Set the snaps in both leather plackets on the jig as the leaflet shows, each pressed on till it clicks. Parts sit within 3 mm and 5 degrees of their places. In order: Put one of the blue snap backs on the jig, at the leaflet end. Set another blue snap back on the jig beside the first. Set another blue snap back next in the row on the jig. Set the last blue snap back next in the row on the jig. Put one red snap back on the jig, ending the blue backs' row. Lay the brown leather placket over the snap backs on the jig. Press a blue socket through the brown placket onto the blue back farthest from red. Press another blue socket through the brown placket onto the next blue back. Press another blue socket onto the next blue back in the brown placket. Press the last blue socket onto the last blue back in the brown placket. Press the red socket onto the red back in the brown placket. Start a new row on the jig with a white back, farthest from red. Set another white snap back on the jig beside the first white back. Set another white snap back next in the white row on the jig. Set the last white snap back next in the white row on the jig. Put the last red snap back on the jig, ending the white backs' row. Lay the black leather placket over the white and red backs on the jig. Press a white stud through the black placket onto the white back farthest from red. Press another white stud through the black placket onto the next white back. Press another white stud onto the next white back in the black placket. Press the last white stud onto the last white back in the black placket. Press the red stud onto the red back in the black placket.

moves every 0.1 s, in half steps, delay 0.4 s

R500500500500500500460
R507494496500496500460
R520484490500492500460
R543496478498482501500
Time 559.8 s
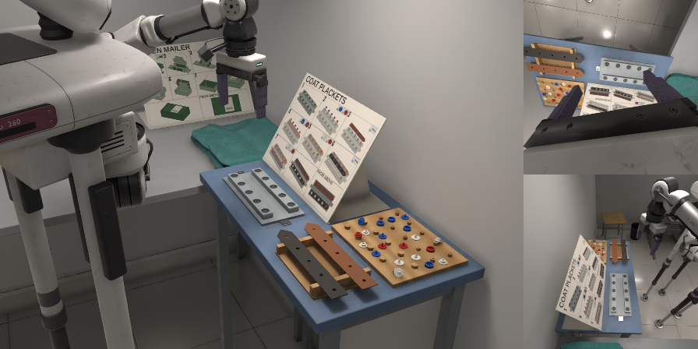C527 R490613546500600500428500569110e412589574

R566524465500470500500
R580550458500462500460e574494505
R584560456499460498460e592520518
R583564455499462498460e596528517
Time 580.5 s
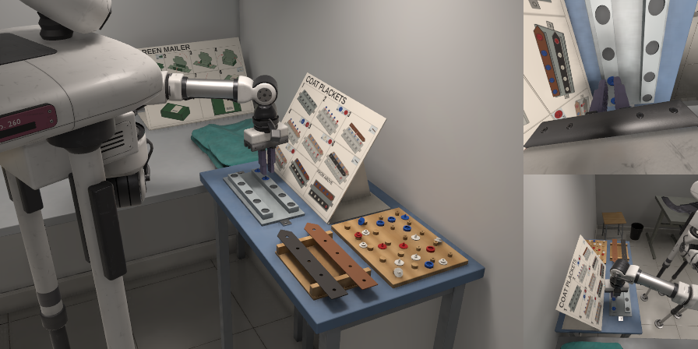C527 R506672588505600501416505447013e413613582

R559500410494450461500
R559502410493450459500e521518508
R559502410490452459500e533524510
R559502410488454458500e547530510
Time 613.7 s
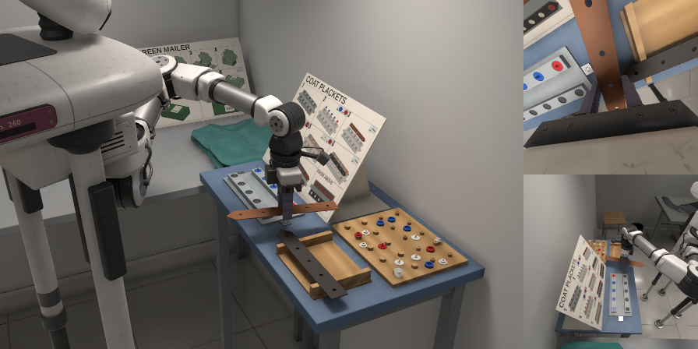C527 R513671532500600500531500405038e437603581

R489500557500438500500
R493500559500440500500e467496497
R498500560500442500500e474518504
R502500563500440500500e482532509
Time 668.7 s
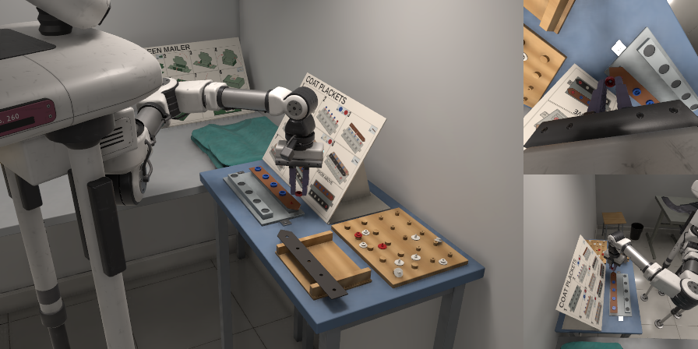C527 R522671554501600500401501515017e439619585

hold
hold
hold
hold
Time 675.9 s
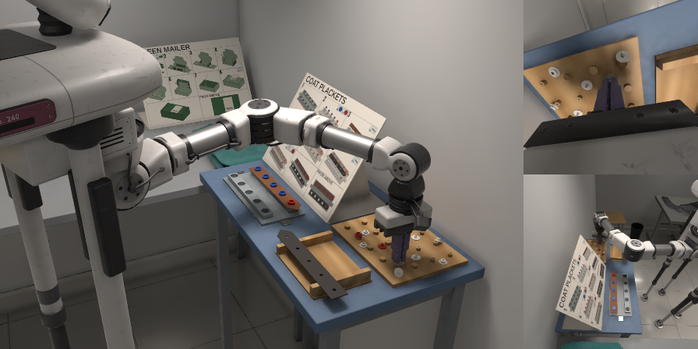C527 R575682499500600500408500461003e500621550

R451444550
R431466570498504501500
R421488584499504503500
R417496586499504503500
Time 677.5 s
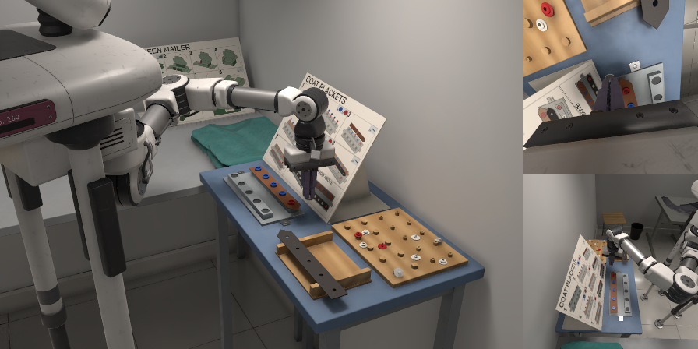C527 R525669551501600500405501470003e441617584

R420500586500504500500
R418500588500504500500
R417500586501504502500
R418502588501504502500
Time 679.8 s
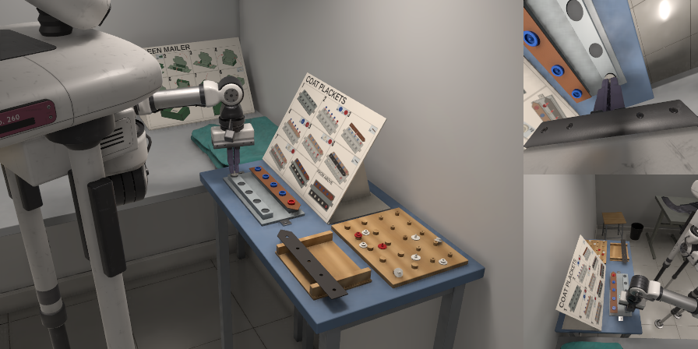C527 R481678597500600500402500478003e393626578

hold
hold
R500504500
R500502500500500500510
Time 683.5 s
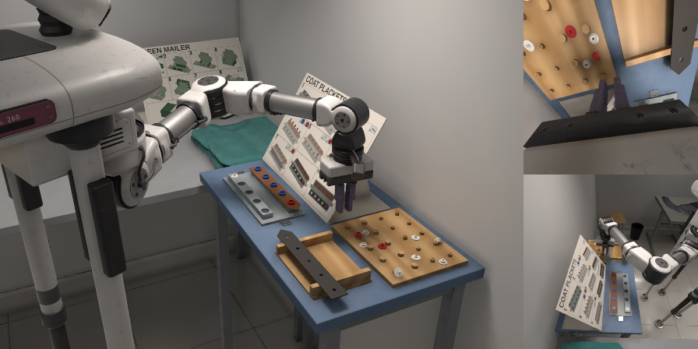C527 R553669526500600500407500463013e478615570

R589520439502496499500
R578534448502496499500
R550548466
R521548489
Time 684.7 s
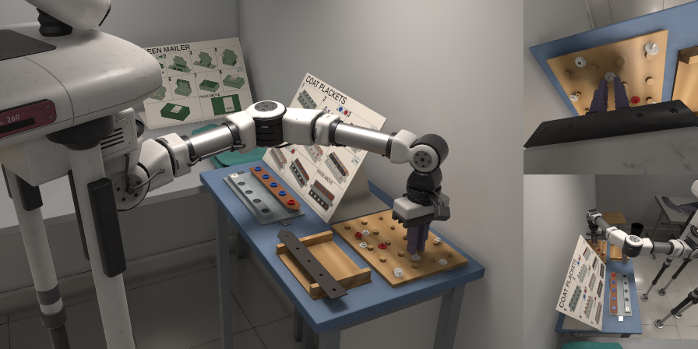C527 R585680503500600500409500458013e504620545

R499504498
R500508500
R500510500
R500510500
hold
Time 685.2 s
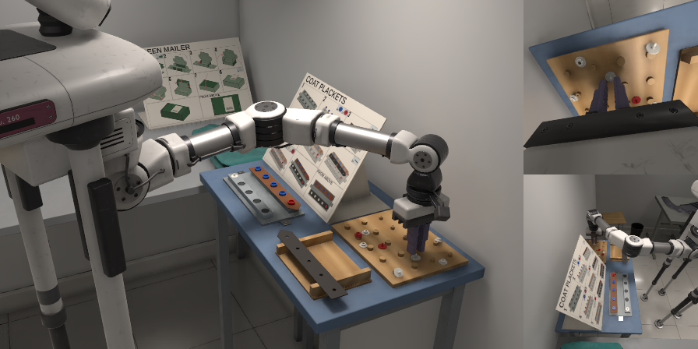C527 R585680503500600500409500458013e504621545

R500506500
hold
R500502500500500500487
hold
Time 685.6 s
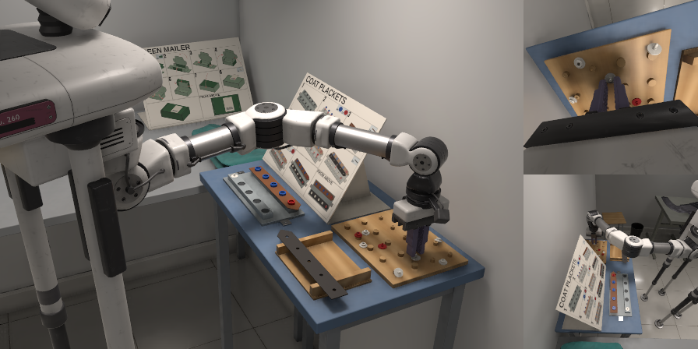C527 R585681503500600500409500458013e504621545

hold
hold
hold
hold
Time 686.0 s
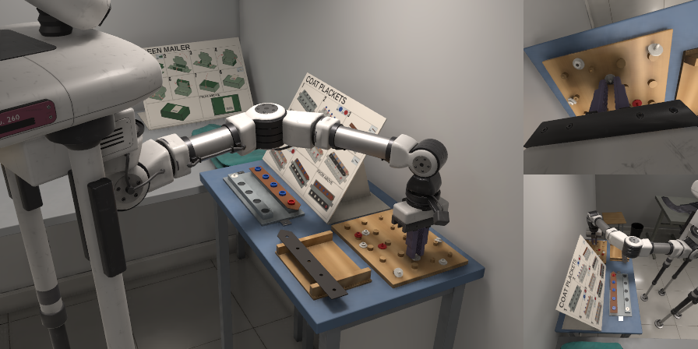C527 R585682503500600500409500458012e504622545

R500486500
R497470502
R486444511
R469434522
R442444544e452478559
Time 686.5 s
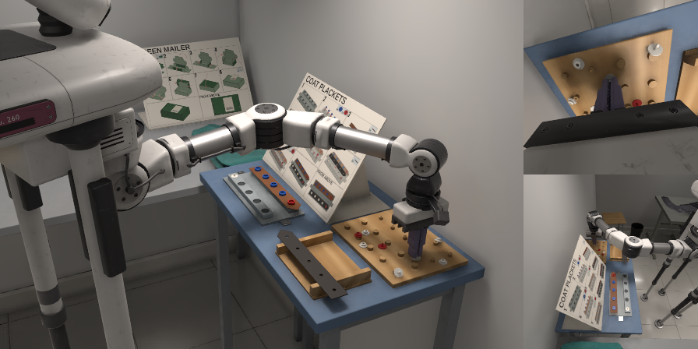C527 R585682503500600500409500458003e504621545

R417468560e430488580
R403488571
R400498573
R400502573
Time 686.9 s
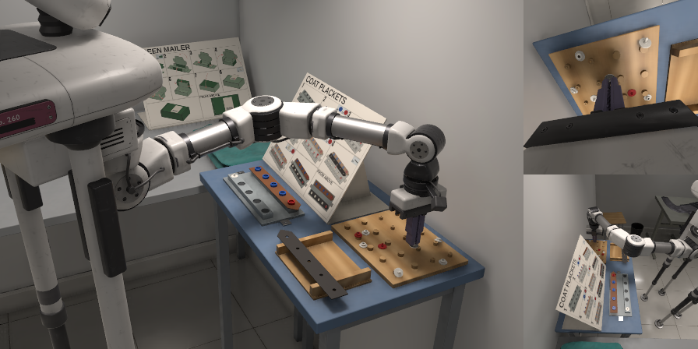C527 R581671506500600500409500458003e499616551

R398502574
R401502575
R402502577
R403502578
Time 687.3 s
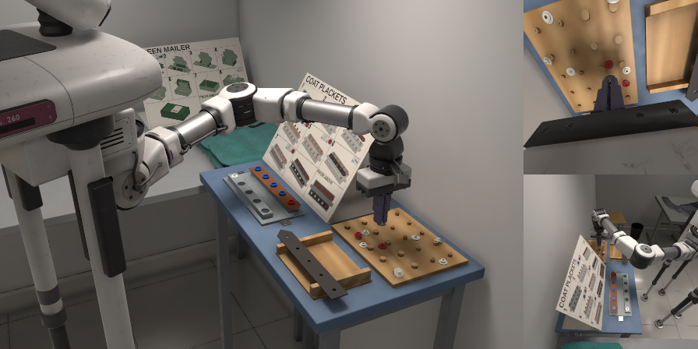C527 R562668520501600500409501458003e481615568

R404502580
R407502581
R408502580
R409500581
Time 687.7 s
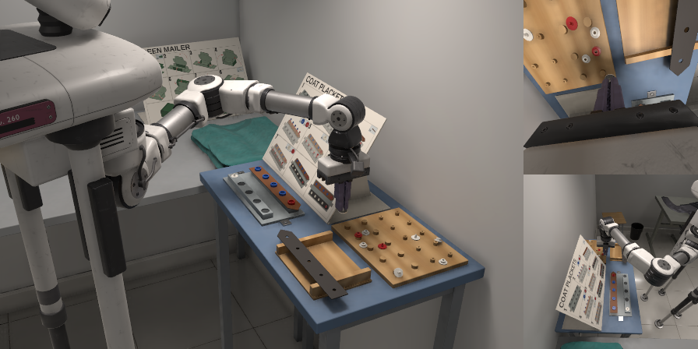C527 R543669535501600500409501458003e460615579

R409500581e388514510
R409500581
R409500581
R409500584
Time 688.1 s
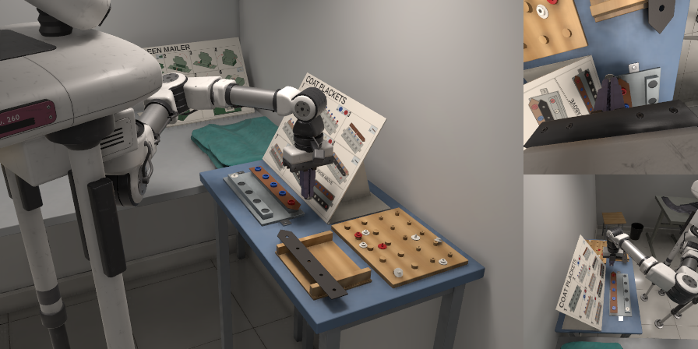C527 R524669551501600500409501458003e437616584

R411502583
R411508580
R415514575
R440528555
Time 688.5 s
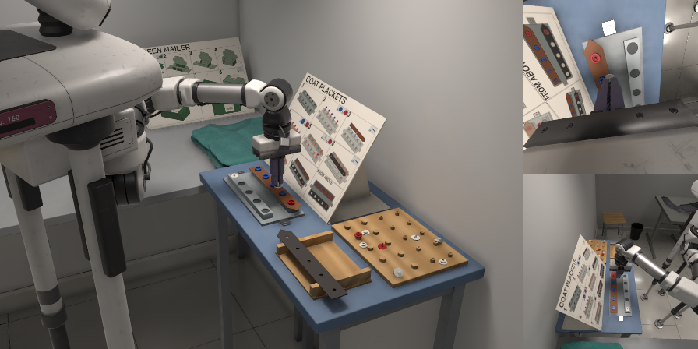C527 R506669567501600499409500458003e414619584

R467538530
R490534511
R498518504
R500506500
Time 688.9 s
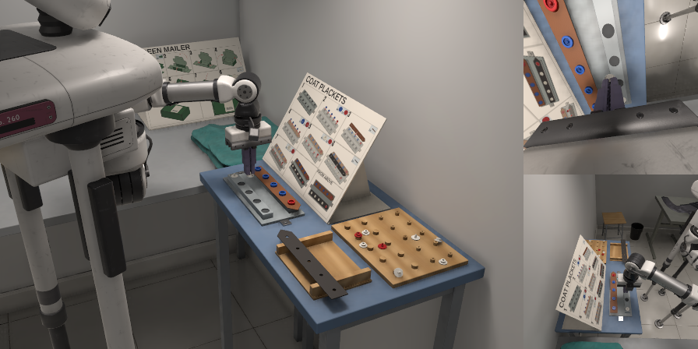C527 R488670583501600499409500458003e397622580

hold
hold
hold
hold
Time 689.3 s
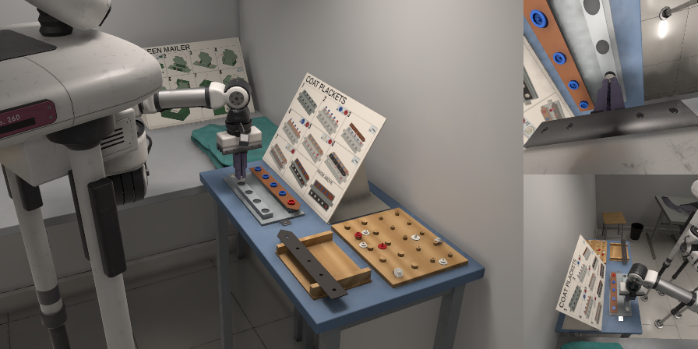C527 R486676585500600499409500458003e396624579

R500506500
R503512501
R502514499
R500512500
R500510500
R500508500
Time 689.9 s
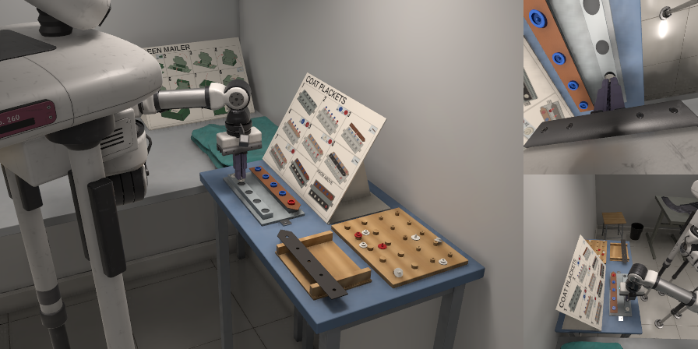C527 R486677585500600499409500458003e396625579

R500508500
R500508500
hold
hold
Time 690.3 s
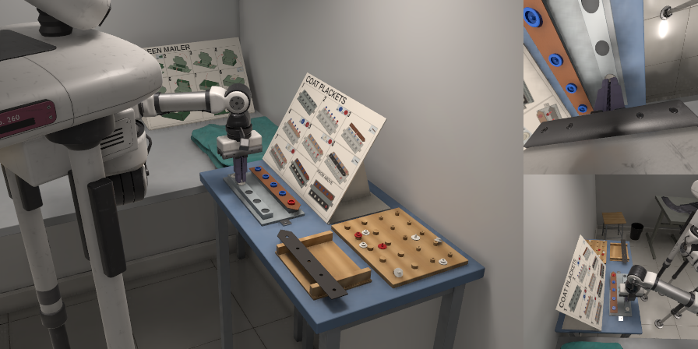C527 R486679585500600500409500458003e396626579

R500504500
R500502500500500500510
hold
hold
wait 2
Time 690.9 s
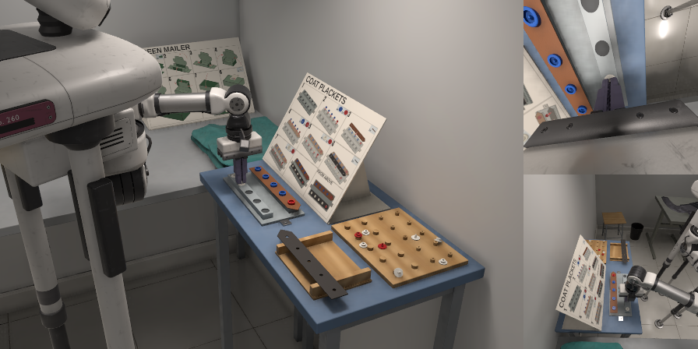C527 R486680585500600500409500458003e396626579

hold
R500486500
R502470496
R515452483
R533446467
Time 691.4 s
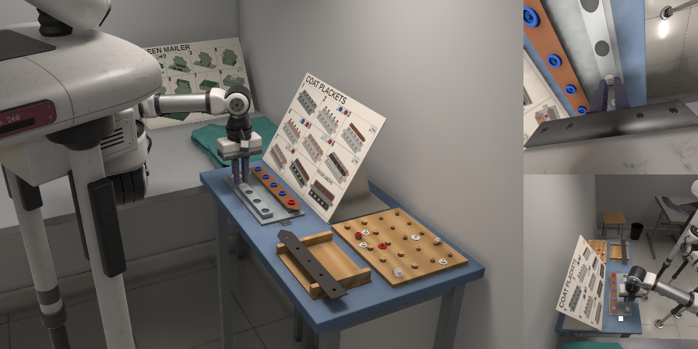C527 R486680585500600500409500458013e396626579

R559458444
R576476426e585482522
R584492416500502500500e597490522
R587498416500502500500e602494518
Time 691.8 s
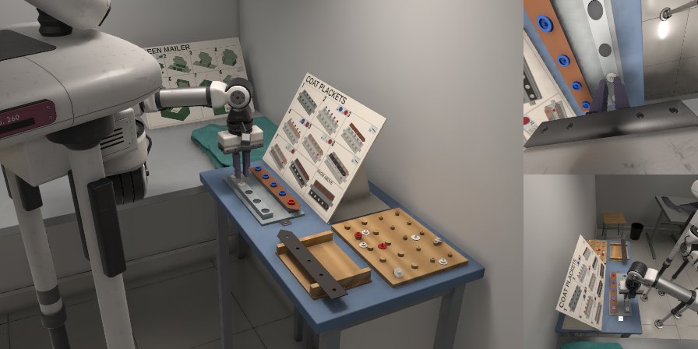C527 R489672582500600500409500458013e399621580

R587500416
R587500416
R586500415500502500500
R586500415
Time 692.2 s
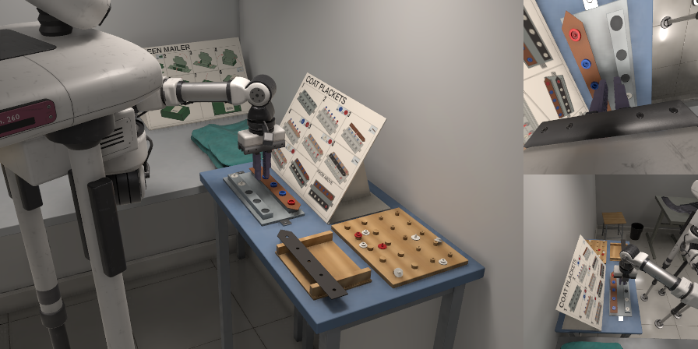C527 R505669567500600500409500458013e417619584

R587500416
R587500416
R590500421499502498500
R596500427
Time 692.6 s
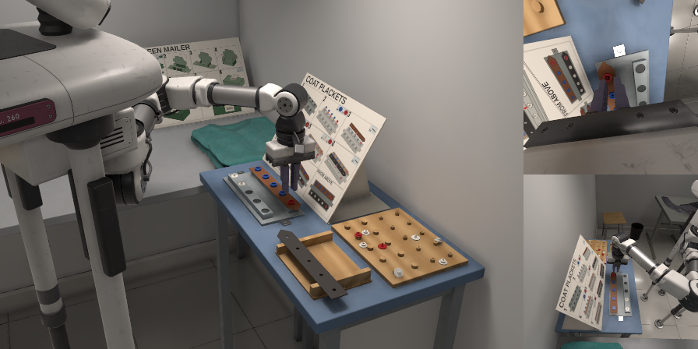C527 R520669552500600500409500459013e433617585

R604498441
R610498454
R614498468
R618500477499502498500
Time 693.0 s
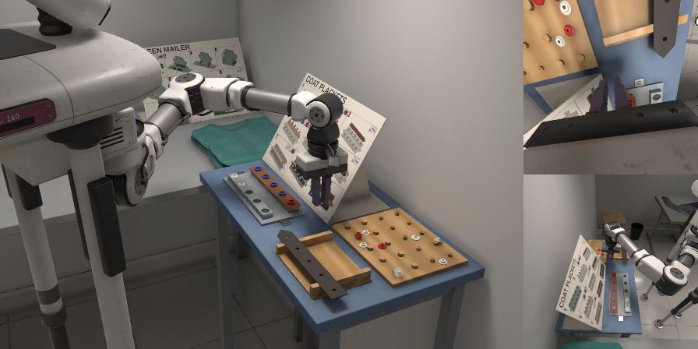C527 R540669534500600500408500460013e462615578

R621500482
R621504485501502497500
R616516485
R604532488
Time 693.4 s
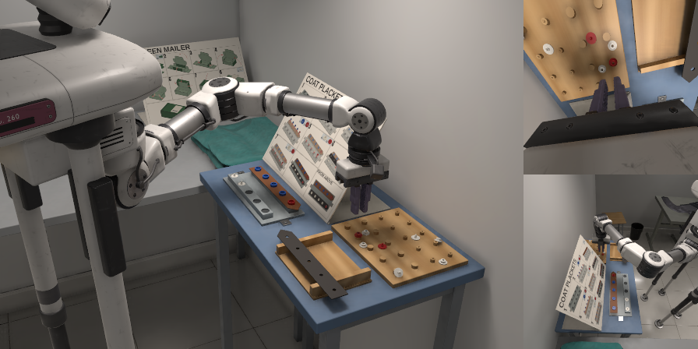C527 R563668526499600500408499460013e482615567

R568548495
R531552500
R506538506
R499520503
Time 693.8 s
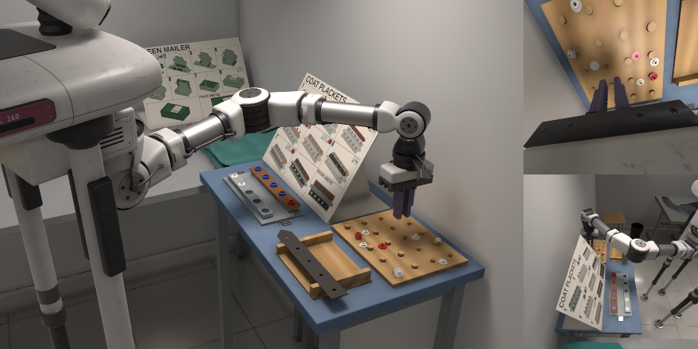C527 R585672523499600500408499461013e500617550

hold
hold
R501500502
hold
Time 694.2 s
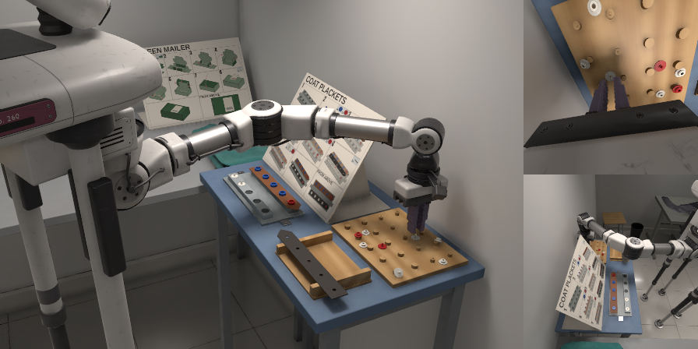C527 R589679523500600500408500461013e502621548

hold
hold
R500504500
R500508500
R500510500
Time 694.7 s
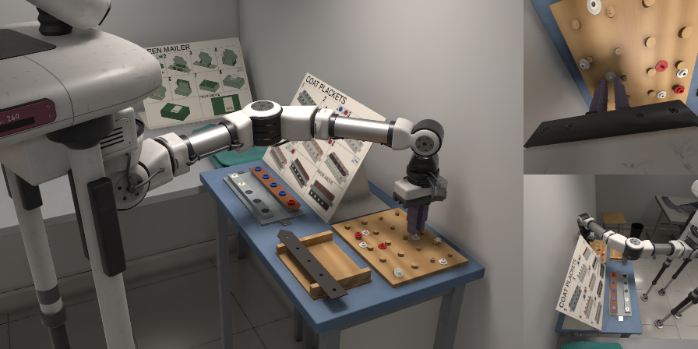C527 R589680523500600500408500461013e502621548

R500510500
R500508500
hold
R500502500
R500502500500500500487
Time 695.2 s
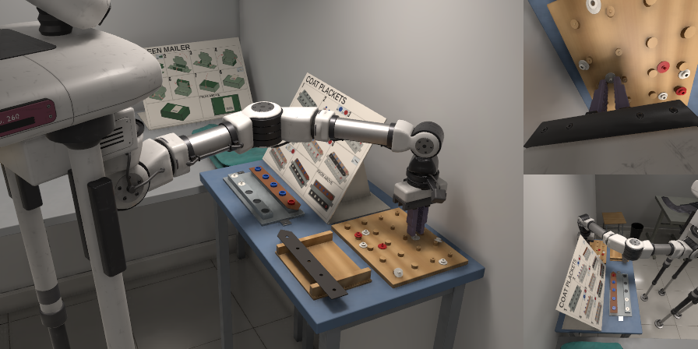C527 R589681523500600500408500461013e502622548

hold
R500500500
hold
hold
hold
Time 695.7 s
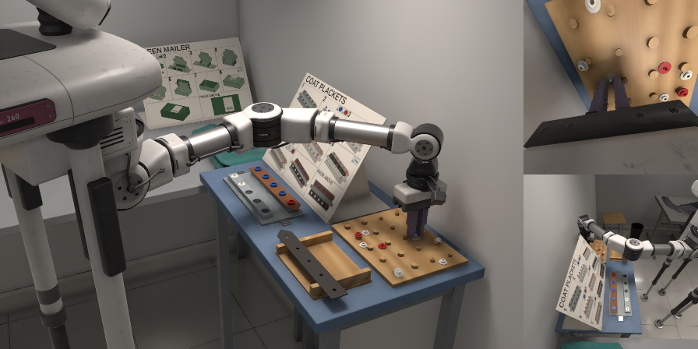C527 R589682523500600500408500461013e502623548

hold
hold
R500486500
R497470499
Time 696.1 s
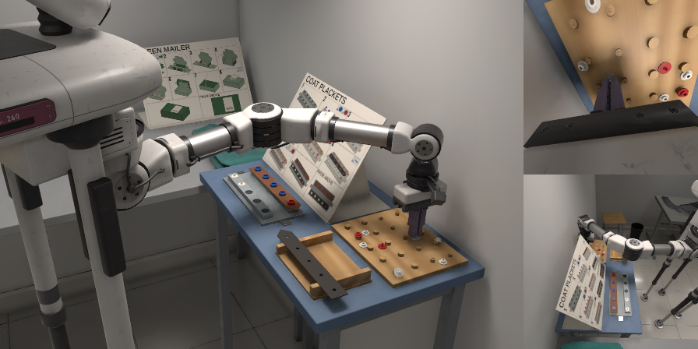C527 R589682523500600500408500461003e502623548

R485448502
R464436506
R430444513
R402466517e430486576
R384488522e413496584
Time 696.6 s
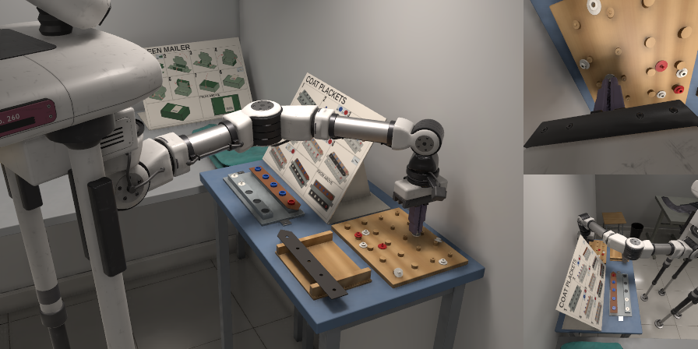C527 R588677523500600500408500461003e501620549

R381498521499498503500
R380502524
R381502526
R382502535
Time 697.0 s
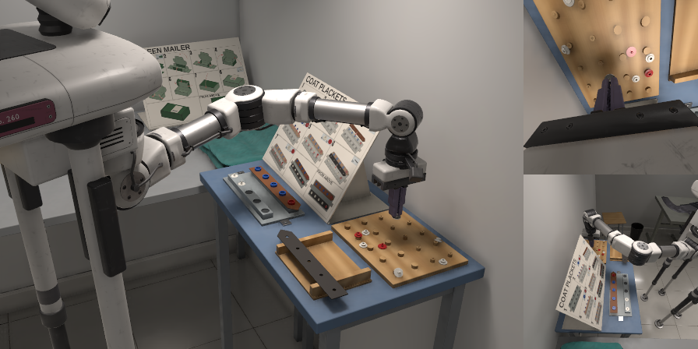C527 R571669526501600500408501461003e488616562

R386502544499498503500
R393502556
R399502564
R404502573498498501500
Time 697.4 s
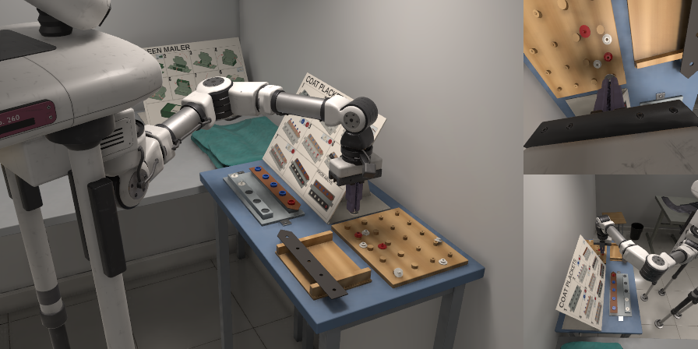C527 R548668531501600500408501460003e469615575

R406502576
R407500578
R408500575
R409500577e384518500
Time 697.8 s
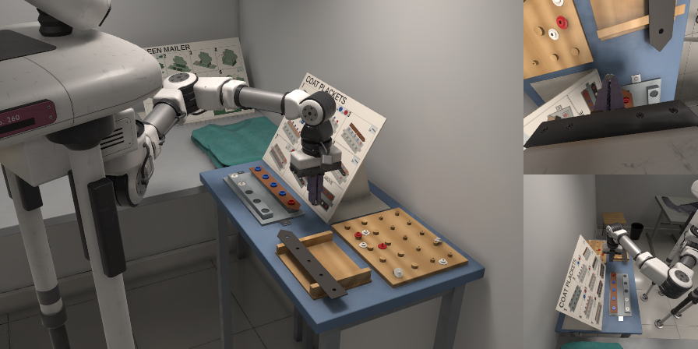C527 R528669544500600500409500459003e446615583

R409502577501498502500
R409508577
R415516571
R440530550
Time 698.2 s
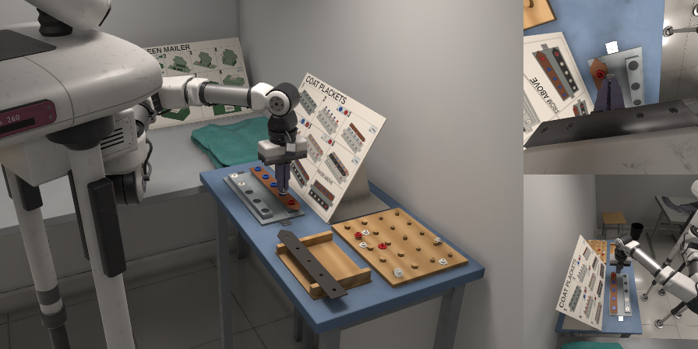C527 R512668557501600500409500459003e428616585

R469538527
R491532508
R498516501
R500506500
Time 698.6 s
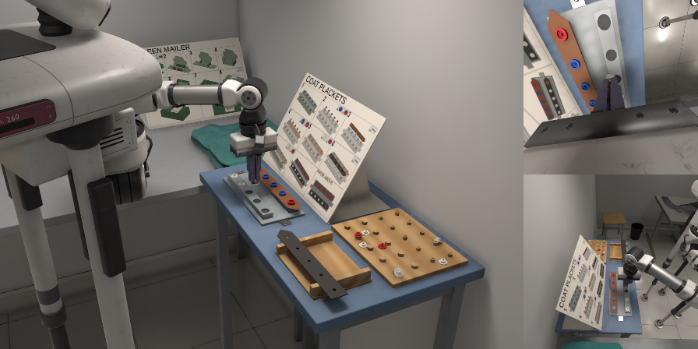C527 R493672573500600500409500458003e403621582

R500502500
hold
hold
hold
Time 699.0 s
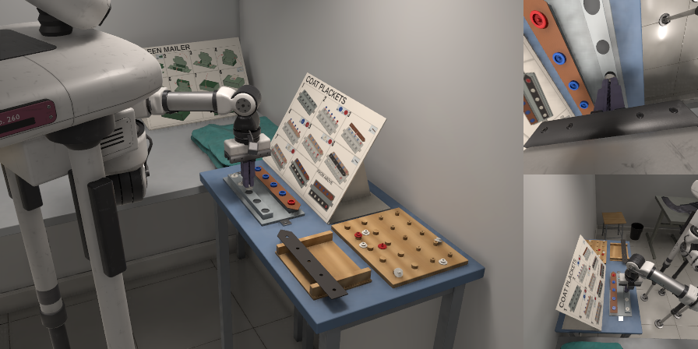C527 R492676574500600500409500458003e402623581

R500506500
R500512500
R500514500
R500512500
R500508500
R500508500
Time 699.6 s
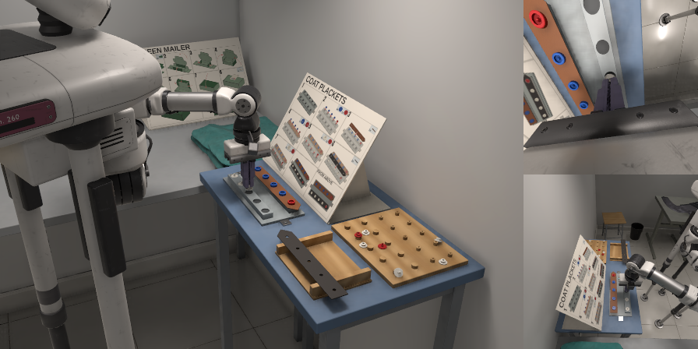C527 R492677574500600500409500458003e402624581

R500508500
R500510500
hold
hold
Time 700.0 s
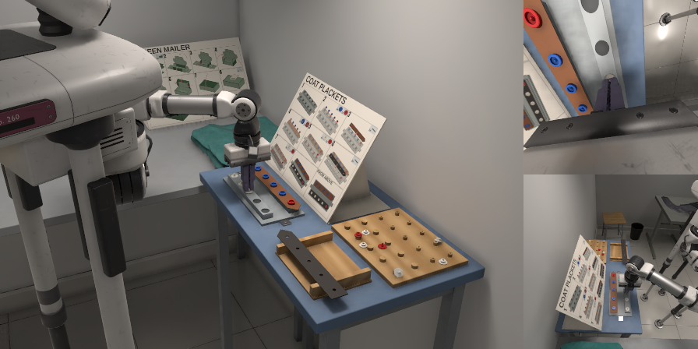C527 R492679574500600500409500458003e402625581

R500504500
R500500500500498500510
hold
hold
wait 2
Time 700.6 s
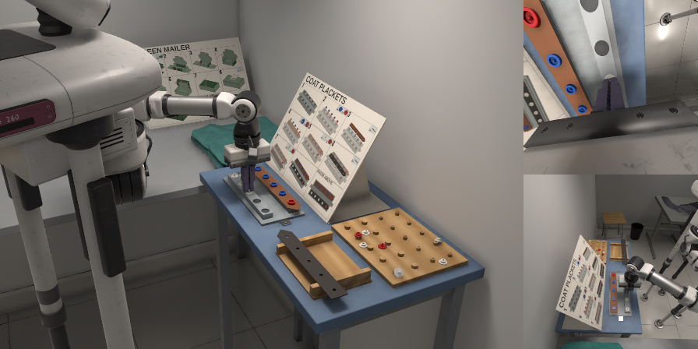C527 R492679574500600500409500458003e402625581

hold
R500486500
R503472498
R514454484
R529446467504502500500
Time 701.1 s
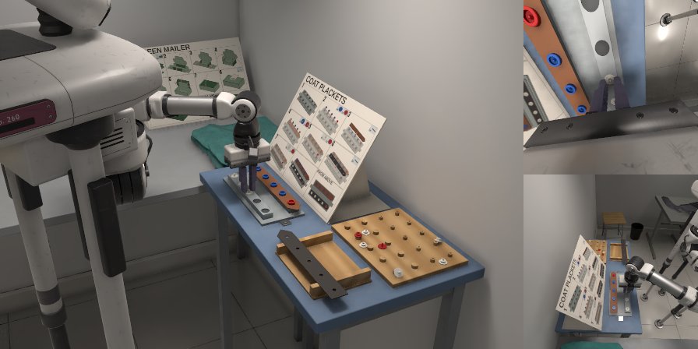C527 R492679574500600500410500457013e402625581

R551456442507502500500
R568476424510500501500
R576494414510500501500
R578498415510500501500
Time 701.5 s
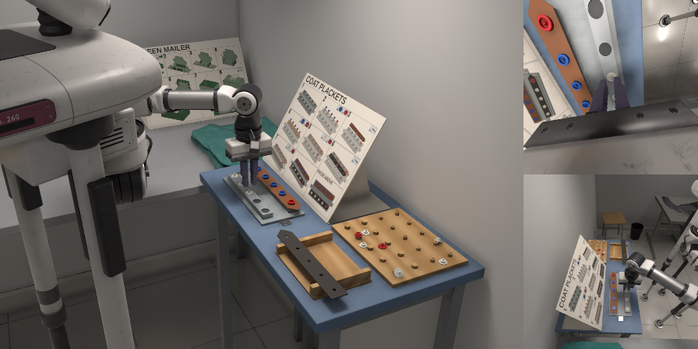C527 R493673572500600500410500457013e403622582

R578500415510500501500e621480501
R578500415510500501500e626486493
R576502414511500498500e626484482
R577500413511500498500
